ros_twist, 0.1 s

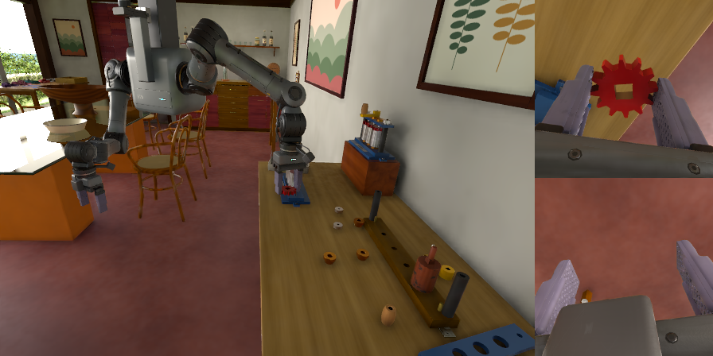R 461 42 784, 0 0 -100, 0 -100 0, 94. L 234 717 923, 1 1 -100, 74 -68 0, 55. Base. Camera 984 996 1303, -83 -39 -40, -44 90 4

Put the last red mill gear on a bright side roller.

right_twist: {linear: {x: 0.000, y: 0.000, z: 0.000}, angular: {x: 0.00, y: 0.00, z: 0.00}}
right_gripper: {position: 0.094}
left_twist: {linear: {x: -0.198, y: -0.048, z: 0.123}, angular: {x: 0.00, y: 0.03, z: -0.62}}
left_gripper: {position: 0.043}
cmd_vel: {linear: {x: 0.000, y: 0.000}, angular: {z: 0.00}}
